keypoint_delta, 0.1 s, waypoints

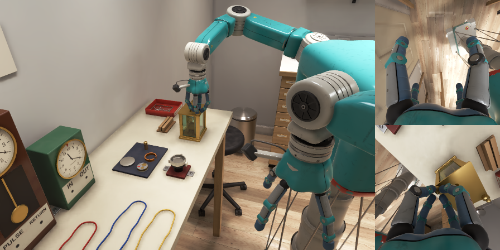R 24 458 891, 0 100 0, 25 0 97, 14, tips 0 -14 123, 14 0 123, 0 14 123, -14 0 123. L 176 370 322, 0 100 0, -40 0 92, 126, tips 0 73 123, 73 0 123, 0 -73 123, -73 0 123. Base. Camera 604, -2 51 86, 100 3 0

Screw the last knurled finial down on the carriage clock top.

R500500499516500505483500495t500501500i500500500m500500500r501500500 L500500500 B500500500
